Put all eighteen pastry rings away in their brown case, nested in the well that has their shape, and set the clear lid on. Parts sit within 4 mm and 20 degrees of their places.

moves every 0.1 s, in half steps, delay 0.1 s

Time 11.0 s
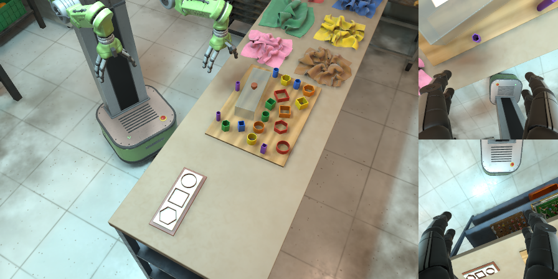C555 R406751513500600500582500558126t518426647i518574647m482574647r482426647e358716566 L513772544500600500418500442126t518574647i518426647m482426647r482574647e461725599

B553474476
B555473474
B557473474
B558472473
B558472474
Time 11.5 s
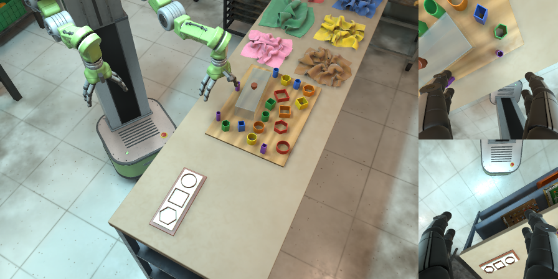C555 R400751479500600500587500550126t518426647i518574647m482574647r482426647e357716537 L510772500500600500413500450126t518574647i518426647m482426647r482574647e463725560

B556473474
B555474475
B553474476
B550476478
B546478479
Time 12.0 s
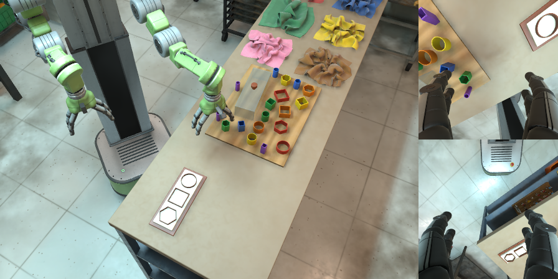C555 R392751446500600500591500542126t518426647i518574647m482574647r482426647e354716508 L503772458500600500409500458126t518574647i518426647m482426647r482574647e461725522

B542480481
B537482483
B532485485
B525488488
B519492491
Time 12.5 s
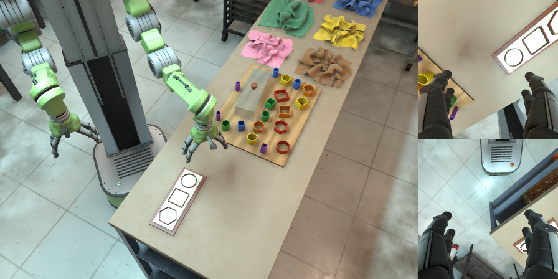C555 R384751425500600500593500537126t518426647i518574647m482574647r482426647e350716490 L496772430500600501407500463126t518574647i518426647m482426647r482574647e458725497

B513494495
hold
hold
hold
hold
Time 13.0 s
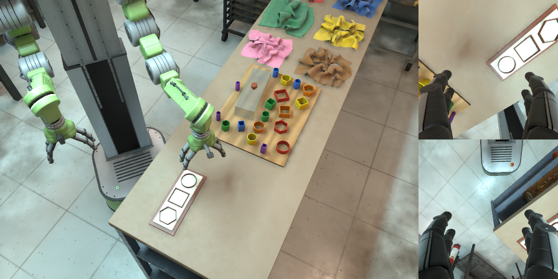C555 R383751422500600500593500536126t518426647i518574647m482574647r482426647e349716486 L495772427500600500407500464126t518574647i518426647m482426647r482574647e458725493

hold
hold
hold
hold
hold
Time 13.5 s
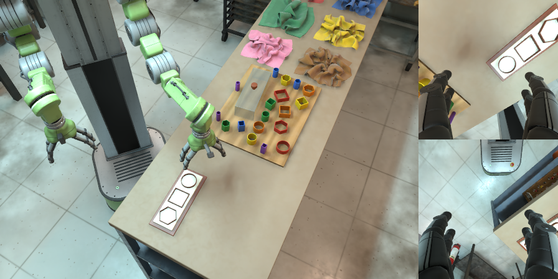C555 R383751422500600500593500536126t518426647i518574647m482574647r482426647e350716486 L495772426500600500407500464126t518574647i518426647m482426647r482574647e458725493

hold
R507478489494500497500 L515500510496496498500t500495500i500505500m500505500r500495500
R515458472489500495500 L532502516492490497500t500490500i500510500m500510500r500490500
R518446462485500492500 L544504521489486495500t500488500i500512500m500512500r500488500
R516450466487500492500 L546504521489486495500t500490500i500511500m500511500r500489500
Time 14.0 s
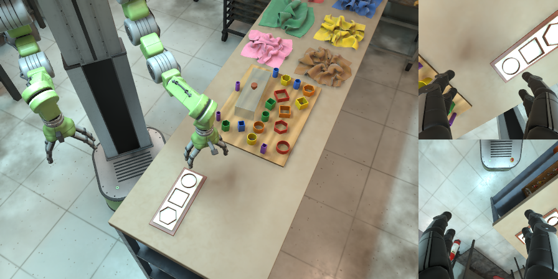C555 R386744417503600494593499536126t518426647i518574647m482574647r482426647e351714483 L500772429502600496409500459113t518564647i518436647m482436647r482564647e459726495

R499466476491504495500 L546504521489486495500t500493500i500511500m500511500r500489500
R480486484496508498500 L544504521489486495500t500495500i500511500m500511500r500489500
R456498483498514500500 L544504523487486492500t500495500i500511500m500511500r500489500
R442500479500518500500 L544502523487486492500t500494500i500511500m500511500r500489500
R444500480500516500500 L544504523489486493500t500493500i500511500m500511500r500489500
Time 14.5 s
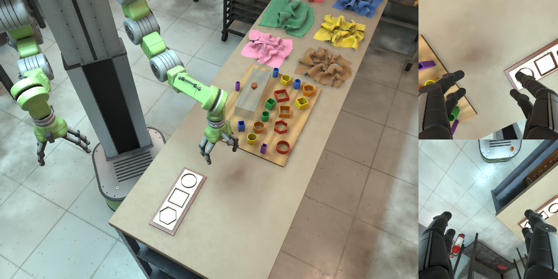C555 R380740411504599490596499528126t518426647i518574647m482574647r482426647e350713481 L512774434508599486415499448086t518554647i518452647m482452647r482548647e461730502

R457500485500514500500 L546502521491486491500t500492500i500511500m500511500r500489500
R477500493 L546504519491486491500t500491500i500512500m500512500r500488500
L546504521489486491500t500491500i500512500m500512500r500488500
R498498502 L544506523489486491500t500491500i500512500m500512500r500488500
L544504523489484491500t500490500i500513500m500513500r500487500
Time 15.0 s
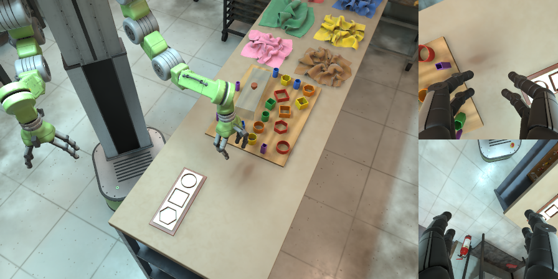C555 R374740408504599489598499522126t518426647i518574647m482574647r482426647e349713480 L525775439517596478422500437055t518540647i518469647m482469647r482531647e462733507

L544502521489484491500t500488500i500506500m500506500r500494500
L544504521491486491500t500488500i500506500m500506500r500494500
L542504521491486491500t500487500
L544504521491486489500t500492498i500515496m500515496r500485496
L544504521491486489500t500498500i500501500m500501500r500499500
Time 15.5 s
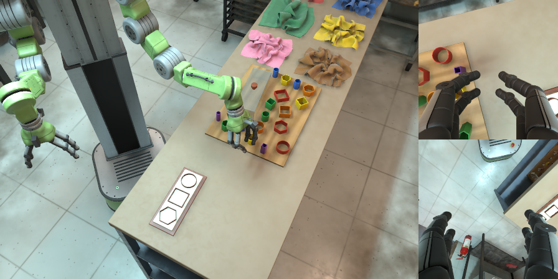C555 R374740409504599489598499522126t518426647i518574647m482574647r482426647e349713480 L537776443528592473431500428025t518522647i518481646m482481646r482519646e463735510

L542504521491486489500t500499500
L542504521491486489500
L542506523491486489500
L542508521491486489500i500499500m500499500r500501500
L540508519491486489500
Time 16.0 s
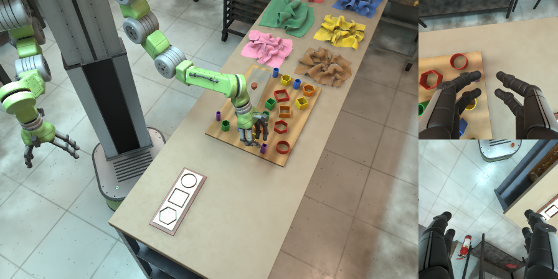C555 R374740409504599489598499522126t518426647i518574647m482574647r482426647e349713480 L549778449539587471441500420026t518521647i518479647m482479647r482521647e464737513

L534512516493488491500
L528514515495490491500
L515512510
L504508504
hold
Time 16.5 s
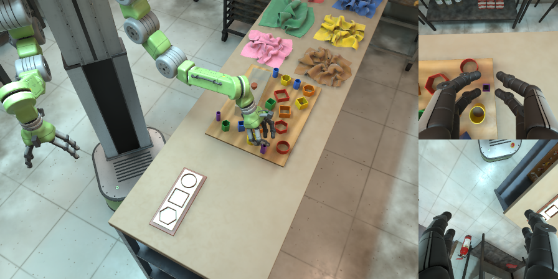C555 R374740409504599489598499522126t518426647i518574647m482574647r482426647e349713480 L555781451546584470446500416026t518521647i518479647m482479647r482521647e464738514

hold
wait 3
R496498504 L496496502
hold
hold
hold
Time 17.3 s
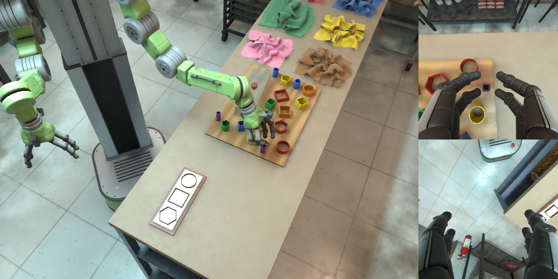C555 R374740409504599489598499522126t518426647i518574647m482574647r482426647e349713480 L555781451546584471446500416026t518521647i518479647m482479647r482521647e464738515

L504510500
L510524501
L510534501
L506532501
L502534500
L500534502t500497500i500503500m500503500r500497500
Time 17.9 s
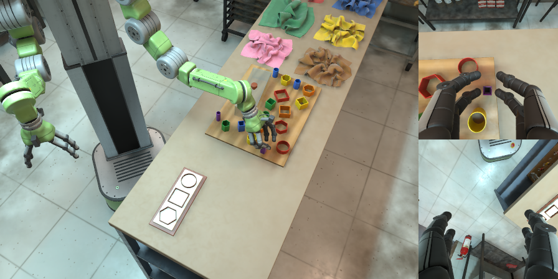C555 R374740409504599489598499522126t518426647i518574647m482574647r482426647e349713480 L557788451546584471446500416026t518521647i518479647m482479647r482521647e465739514

L498526504t500495500i500505500m500505500r500495500
L498512502t500495500i500505500m500505500r500495500
Lt500495500i500505500m500505500r500495500
Lt500495500i500505500m500506500r500494500
Lt500495500i500505500m500501500r500499500
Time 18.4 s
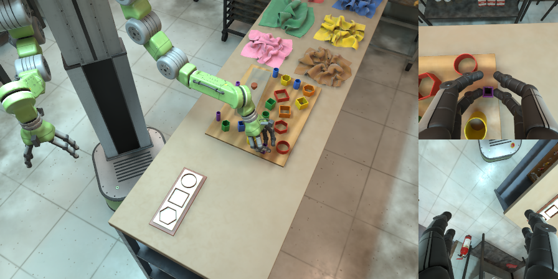C555 R374740409504599489598499522126t518426647i518574647m482574647r482426647e349713480 L557793451546584471446500416014t518515647i518485647m482484647r482516647e465739514

Lt500495500i500506500
Lt500495500i500506500m500500499r500500499
Lt500495500i500506500
Lt500495500i500506499
L498496502t500498499i500504498m500506498r500494498
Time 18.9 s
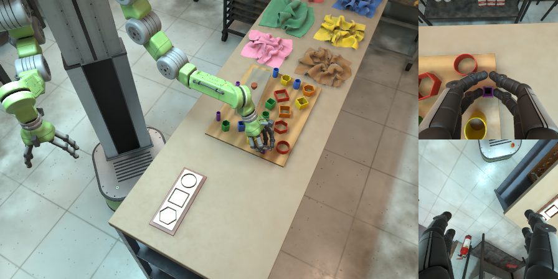C555 R374740409504599489598499522126t518426647i518574647m482574647r482426647e349713480 L557793451546584471446500416000t518507647i518493647m482483647r482517647e465739514

L490480497500502500500t500496497i500508495m500511496r500489496
L481466490500508500500t500499498i500504497m500507498r500493498
L458464477500520500500e484508502
L438474465500530500500i500503499e477512505
L425484455500536500500e473510503
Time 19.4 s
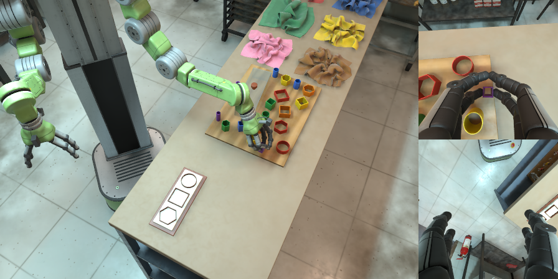C555 R374740409504599489598499522126t518426647i518574647m482574647r482426647e349713480 L551788448543584467438500421000t518507646i518494646m482484647r482516647e462741515

L421490451500540500500e475506503
L417496450500542500500e478506501
L419494451500540500500e480506500
L419496453500540502500e484504498
L419496453498540502500e486502496
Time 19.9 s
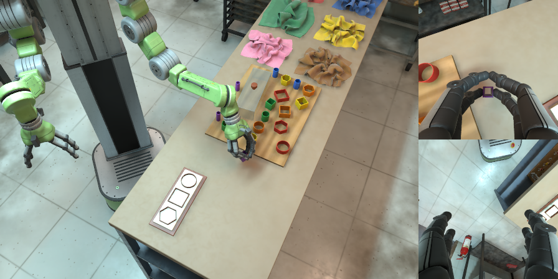C555 R374740409504599489598499522126t518426647i518574647m482574647r482426647e349713480 L531786434530584454415501447000t518507646i518494646m482484647r482516647e456742515

L419496453498540502500e489500495
L419494453500540500500e491500489
L419494453500540500500
L419496453500540500500
L419496453500540502500
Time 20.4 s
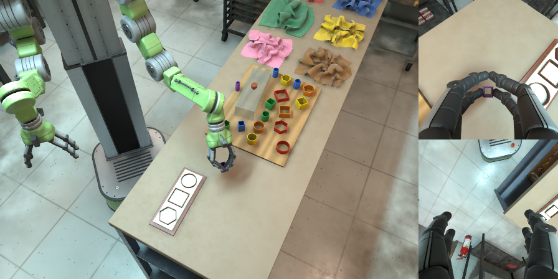C555 R374740409504599489598499522126t518426647i518574647m482574647r482426647e349713480 L510785421512584447402501480000t518507646i518494646m482484647r482516647e453742513

L419496455500540502500
L419496455500540502500
L419496455500540502500
L421494453498540502500
L420496457500540500500
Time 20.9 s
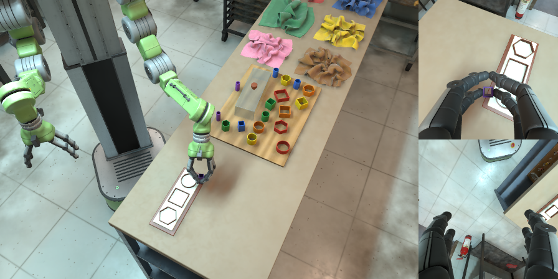C555 R374740409504599489598499522126t518426647i518574647m482574647r482426647e349713480 L488785409492584446401500515000t518507646i518494646m482484647r482516647e452740507

L424498457500538500500
L434500462500534500500
L451506474500524502500
L468510484500516502500
L483510494
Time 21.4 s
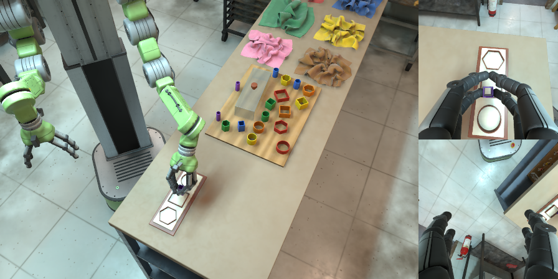C555 R374740409504599489598499522126t518426647i518574647m482574647r482426647e349713480 L472786399477584451409500542000t518507646i518494646m482484647r482516647e452737499

L494506499498502500500
hold
hold
hold
hold
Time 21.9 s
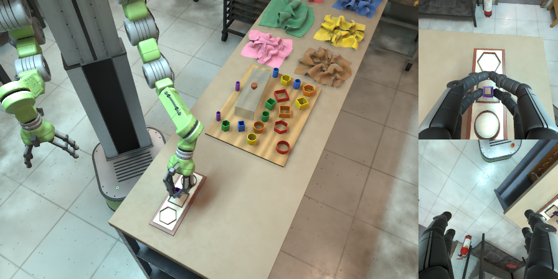C555 R374740409504599489598499522126t518426647i518574647m482574647r482426647e349713480 L470787399476584451410500544000t518507646i518494646m482484647r482516647e452738499

hold
L502498502
hold
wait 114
L496508502498502500500
L494518503
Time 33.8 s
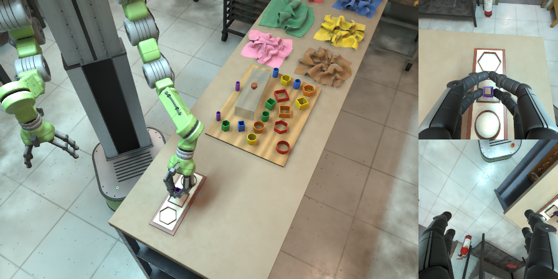C555 R374740409504599489598499522126t518426647i518574647m482574647r482426647e349713480 L470787399476584451410500544000t518507646i518494646m482484647r482516647e452738499

L496522504498502500500
L498516502
L500510502
L500506502i500503499m500506498r500494498
Lt500502500i500499500m500503499r500497499
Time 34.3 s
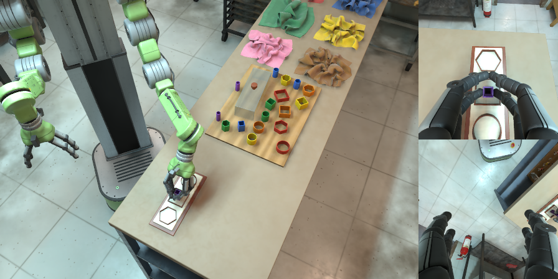C555 R374740409504599489598499522126t518426647i518574647m482574647r482426647e349713480 L470792399475583450411500545000t518507646i518494646m482484647r482516647e452739500

L500500502t500509501i500491501m500498500r500502500
Lt500513501i500486501m500495500r500505500
Li500487501m500495500r500505500
Li500492500
hold
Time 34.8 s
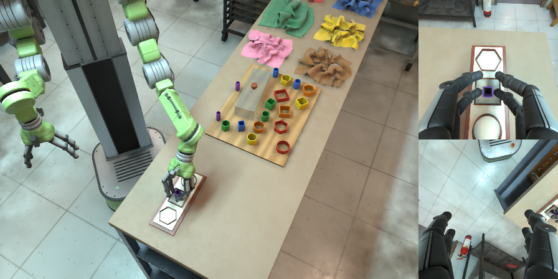C555 R374740409504599489598499522126t518426647i518574647m482574647r482426647e349713480 L470792399475583450411501545024t518520647i518481647m482479647r482520647e452739500

hold
hold
hold
L500474504
L503450510500498500500
L513434528498492502500
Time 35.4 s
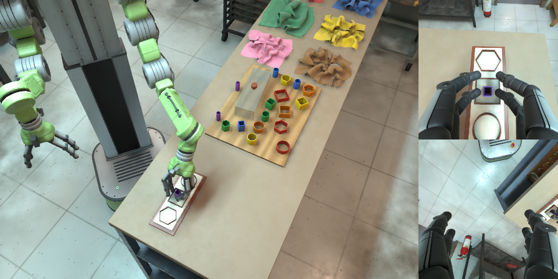C555 R374740409504599489598499522126t518426647i518574647m482574647r482426647e349713480 L470787399476583450411501545025t518521647i518479647m482479647r482521647e451738500

L520436553496486504500
L533452578494480503500
L543474597494476503500e479530578
L546494606494472503500e472532583
L548502608494472503500
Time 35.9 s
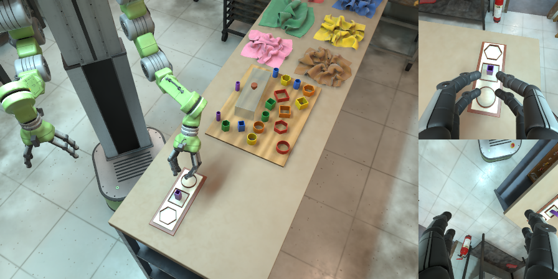C555 R374740409504599489598499522126t518426647i518574647m482574647r482426647e349714480 L479777419484580442404500527025t518521647i518479647m482479647r482521647e447744517

L548506608494472501500
L546506606492472501500
L546506606492472501500
L546506608492470501500
L548506610492470499500
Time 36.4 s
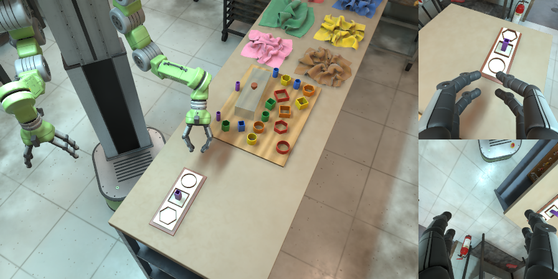C555 R374740409504599489598499522126t518426647i518574647m482574647r482426647e349713480 L492778446498575434400500502025t518521647i518479647m482479647r482521647e435747535

L546506608492472499500
L546506608492472499500
L546506608494470499500
L548506610494470497500
L548506610492470497500
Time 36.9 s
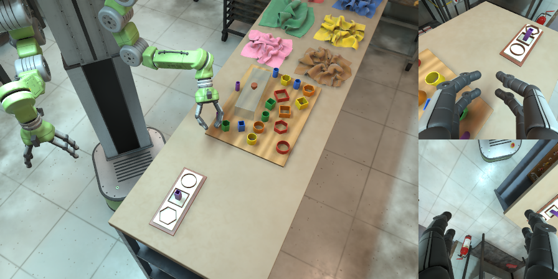C555 R374740409504599489598499522126t518426647i518574647m482574647r482426647e349714480 L504779473516570431403500477025t518521647i518479647m482479647r482521647e422746540

L546506608492470497500
L546506608494470497500
L546506610494470497500
L546506610494470495500
L546506610494470495500
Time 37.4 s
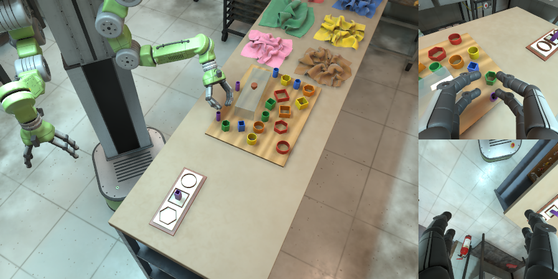C555 R374740409504599489598499522126t518426647i518574647m482574647r482426647e349714480 L517780501535565433412500453025t518521647i518479647m482479647r482521647e418746534

L546506608494472495500
L546506608494472495500
L546508608494470495500
L541510601494472495500
L536510589496476496500
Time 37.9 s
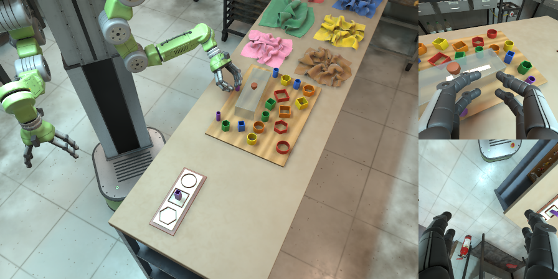C555 R374740409504599489598499522126t518426647i518574647m482574647r482426647e349714480 L529782527553559440425499433026t518521647i518479647m482479647r482521647e426747532

L529514568498480496500
L519516546498486498500
L507514523
L503506508
hold
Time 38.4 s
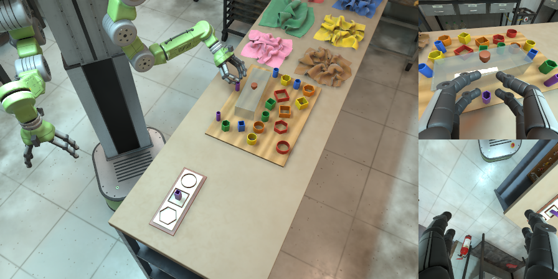C555 R374740409504599489598499522126t518426647i518574647m482574647r482426647e349714480 L533785538560557444432499426026t518521647i518479647m482479647r482521647e430748534

hold
hold
L500508504
L504516504500500498500
L504520504
L502520502t500497500i500503500m500503500r500497500
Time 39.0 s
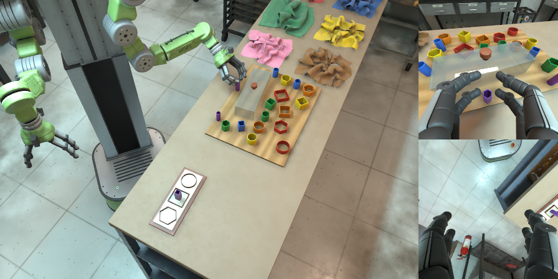C555 R374740409504599489598499522126t518426647i518574647m482574647r482426647e349714480 L534788538560557444432500426026t518521647i518479647m482479647r482521647e430748534

L498516502t500494500i500505500m500506500r500495500
L498508502i500505500r500495500
L498502502t500494500i500505500m500506500r500495500
Lt500494500i500505500m500506500r500494500
Lt500494500i500505500m500501500r500499500
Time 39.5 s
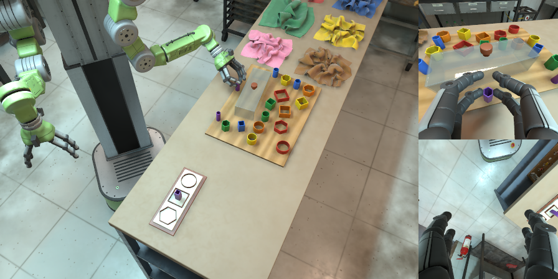C555 R374740409504599489598499522126t518426647i518574647m482574647r482426647e349714480 L534790538561557444432500426011t518512647i518486647m482484647r482516647e430749534

Lt500494500i500505500r500500499
Lt500494500i500505500
Li500505500m500501499
Li500505500
L500496502t500498499i500503499m500505499r500496499
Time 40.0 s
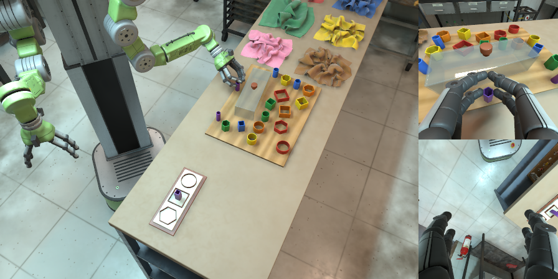C555 R374740409504599489598499522126t518426647i518574647m482574647r482426647e349714480 L534790538560557444432500426000t518506647i518492647m482484647r482517647e430749534

L500474502t500494497i500508496m500510497r500491497
L498448498t500496498i500504497m500507498r500494498
L495424487500502500500
Re500498500 L491414471500504500500i500504498e492496497
L486426442500508500500
